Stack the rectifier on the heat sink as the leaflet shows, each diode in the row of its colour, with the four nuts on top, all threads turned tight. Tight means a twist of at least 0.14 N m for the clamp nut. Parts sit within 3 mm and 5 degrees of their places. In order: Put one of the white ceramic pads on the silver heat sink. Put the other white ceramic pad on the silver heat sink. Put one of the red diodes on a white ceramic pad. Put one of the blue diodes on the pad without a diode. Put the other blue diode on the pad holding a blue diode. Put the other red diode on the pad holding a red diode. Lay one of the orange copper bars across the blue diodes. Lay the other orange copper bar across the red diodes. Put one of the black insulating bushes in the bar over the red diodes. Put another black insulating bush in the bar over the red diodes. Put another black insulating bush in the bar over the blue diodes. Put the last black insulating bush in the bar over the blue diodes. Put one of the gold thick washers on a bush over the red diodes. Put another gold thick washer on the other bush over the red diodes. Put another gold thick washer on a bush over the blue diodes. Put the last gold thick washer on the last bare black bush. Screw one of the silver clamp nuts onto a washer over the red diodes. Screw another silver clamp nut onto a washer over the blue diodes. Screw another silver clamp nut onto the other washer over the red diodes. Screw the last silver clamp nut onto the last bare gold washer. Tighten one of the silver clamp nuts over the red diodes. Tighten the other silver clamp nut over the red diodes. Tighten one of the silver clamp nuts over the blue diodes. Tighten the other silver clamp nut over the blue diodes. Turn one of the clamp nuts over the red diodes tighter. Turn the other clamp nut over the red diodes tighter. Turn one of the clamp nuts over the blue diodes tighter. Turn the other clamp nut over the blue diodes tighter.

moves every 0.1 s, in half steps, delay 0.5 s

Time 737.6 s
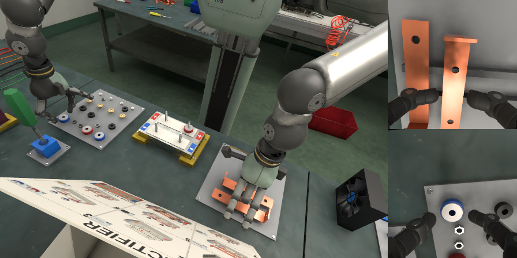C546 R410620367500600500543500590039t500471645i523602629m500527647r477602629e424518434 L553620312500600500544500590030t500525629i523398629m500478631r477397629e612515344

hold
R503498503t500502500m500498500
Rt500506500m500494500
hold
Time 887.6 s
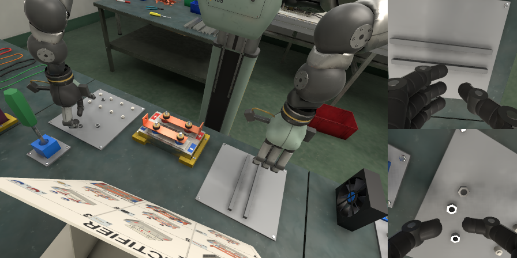C546 R425621361500600501489500599021t500480629i523600632m500518631r477603629e428514428 L563600324500600501540499592013t500516645i523485646m500485647r477485647e629505350

hold
hold
R503496501
hold
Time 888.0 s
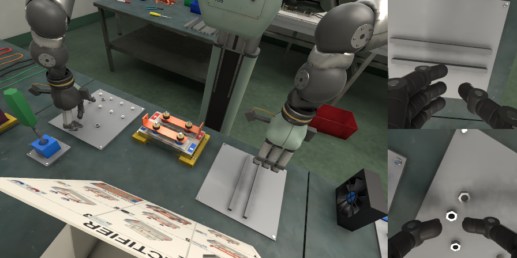C546 R424623361500600500489500599021t500480629i523600632m500518631r477603629e428517428 L563600324500600501540500592013t500516645i523485646m500485647r477485647e629505350

R503498501
hold
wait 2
R502502504
R502506506
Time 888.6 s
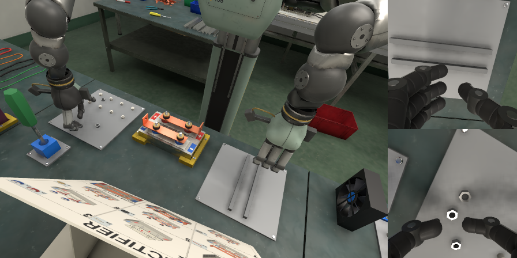C546 R425623361500600500489500599021t500480629i523600632m500518631r477603629e428516428 L563600324500600501540499592013t500516645i523485646m500485647r477485647e629505350

R500508504
R502508504
R502508504
R501508502
R501508502
R501508502
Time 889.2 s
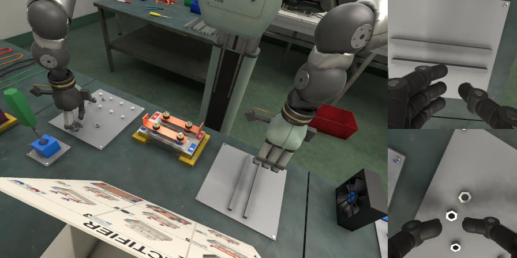C546 R425624362500600500489500599021t500480629i523600632m500518631r477603629e428517428 L563600324500600501540499592013t500516645i523485646m500485647r477485647e629505350

R501508502
R501506502
hold
Ri500505495
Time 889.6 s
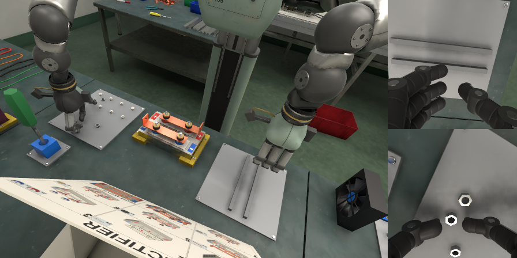C546 R425626362500600500489500599021t500480629i523600632m500518631r477603629e428518428 L563600324500600501540500592013t500516645i523485646m500485647r477485647e629505350

Rt500503500i500503497m500498500
Rt500505500m500495500
hold
Rt500504500m500495500
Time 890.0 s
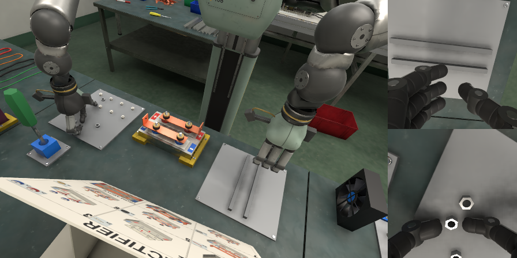C546 R425628361500600500489500599021t500480629i523600632m500518631r477603629e428520427 L563600324500600501540500592013t500516645i523485646m500485647r477485647e629505350

Rt500503500m500495500
Rt500503500m500495500
Rt500499499m500498499
Rt500501498i500500499m500497497r500496503
Ri500498502r500494505
Rt500503499i500497503m500496498r500494505
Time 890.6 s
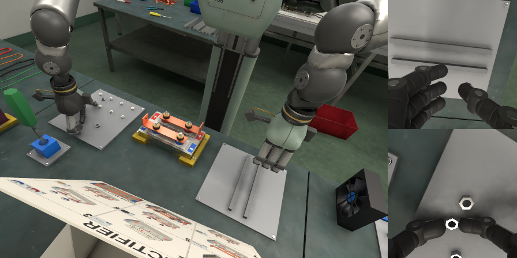C546 R425628362500600500489500599012t500484629i523600632m500514631r477603629e428520427 L563600324500600501540500592013t500516645i523485646m500485647r477485647e629505350

Ri500496503r500494505
Rr500494505
R501500502i500496503r500494505
R501498502i500494504r500495504
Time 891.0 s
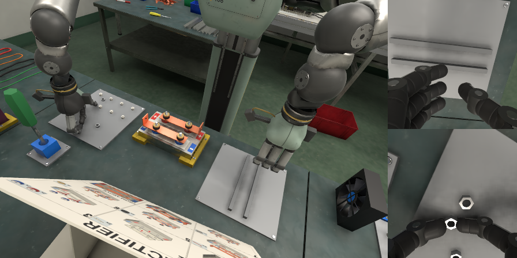C546 R425628362500600500489500599010t500484629i523599632m500512631r477602629e428520427 L563600324500600501540500592013t500516645i523485646m500485647r477485647e629505350

R501488502i500494505r500497503
R503472501
R505450502t500503499i500495503
R512430503i500500499m500497499
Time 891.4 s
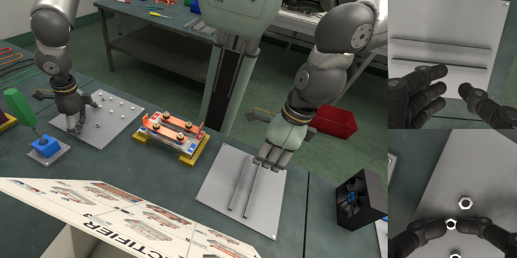C546 R425628362500600501489499599009t500485629i523598633m500511630r477598633e429519427 L563600324500600501540500592013t500516645i523485646m500485647r477485647e629505350

R527412502i500501499
R542412502i500497501m500496499
R569434499
R595464498500502500500
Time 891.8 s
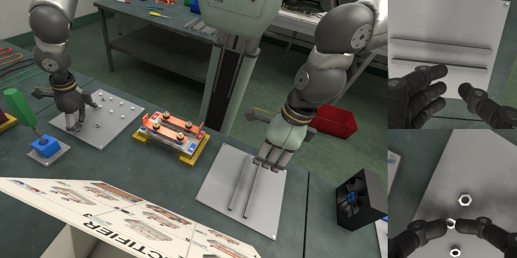C546 R425625362500600501489500599008t500485629i523593637m500510630r477593637e428518428 L563600324500600501540499592013t500516645i523485646m500485647r477485647e629505350

R604486499
R608494499e528492468
R611498500
R609498501
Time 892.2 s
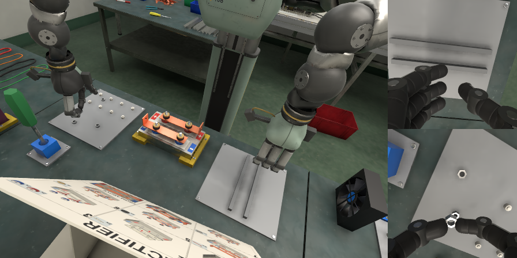C546 R431607362500600500489500599007t500486629i523591638m500511631r477592638e427508431 L563600324500600501540500592013t500516645i523485646m500485647r477485647e629505350

R609500501
R608500499500502500500
R608498499e553490456
R608498499501502497500e565484453
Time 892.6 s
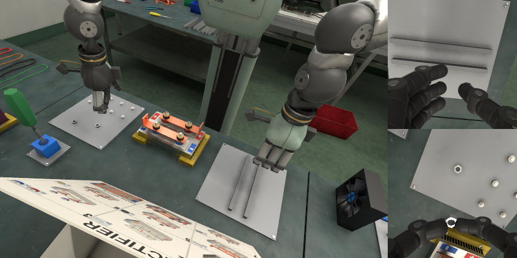C546 R453603361500600500490500600007t500486629i523587640m500510631r477592638e431505427 L563600324500600501540499592013t500516645i523485646m500485647r477485647e629505350

R607498500e564494455
R605500501e563504458
R598502501
R582506499
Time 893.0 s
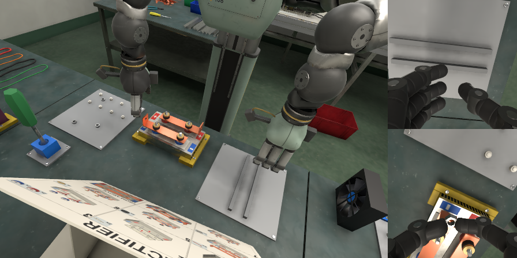C546 R477603360499600500491500600007t500486629i523587640m500510631r477592638e439505419 L563600324500600501540499592013t500516645i523485646m500485647r477485647e629505350

R553514501
R520520502
R503514503
hold
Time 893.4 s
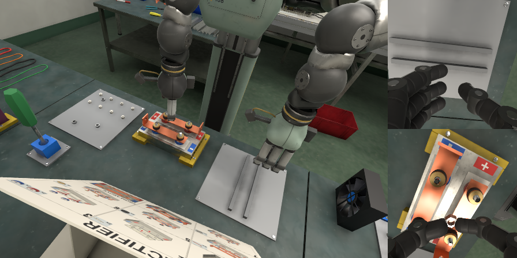C546 R498603360500600500492500600007t500486629i523587640m500510631r477592638e453503409 L563600324500600501540499592013t500516645i523485646m500485647r477485647e629505350

hold
hold
hold
hold
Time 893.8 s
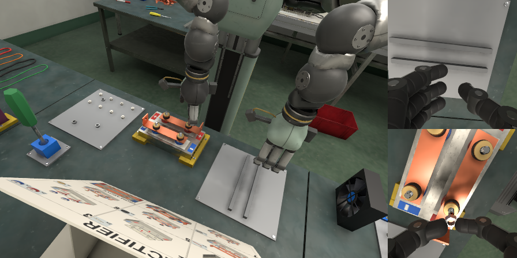C546 R514606359500600500492500600007t500486629i523587640m500510631r477592638e461506404 L564600323500600501540500592013t500516645i523485646m500485647r477485647e629505350

R497498503
R495498504
R497500503498502501500
hold
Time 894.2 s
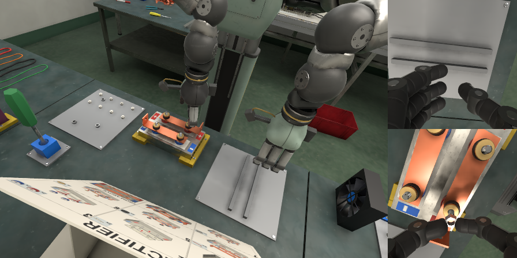C546 R514607359500600500492500600007t500486629i523587640m500510631r477592638e461507404 L563600324500600501540500592013t500516645i523485646m500485647r477485647e629505350

R499498503500500500500
hold
R499500503
R501506502
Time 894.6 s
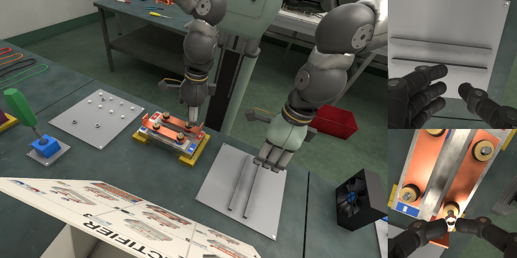C546 R513607359500600500492500600007t500486629i523587640m500510631r477592638e461506404 L563600324500600501540499592013t500516645i523485646m500485647r477485647e629505350

R501510502
R499510503
hold
R499500503i500500501m500495497
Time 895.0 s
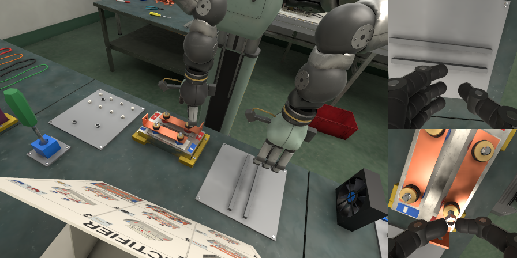C546 R513607359500600500492500600007t500486629i523587640m500510631r477592638e461507404 L563600324500600501540499592013t500516645i523485646m500485647r477485647e629505350

hold
hold
R501500502500540500500
R501500502500582500500e503506497
